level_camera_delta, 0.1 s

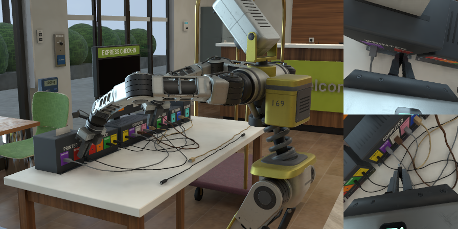R -91 408 1854, -24 87 44, 88 0 47, 11. L -341 471 1600, -43 87 23, 49 0 87, 10. Base. Camera 523, 0 20 98, 100 0 0

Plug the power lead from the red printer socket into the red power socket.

R500500500500500500489 L498497502501500501514 B500500500
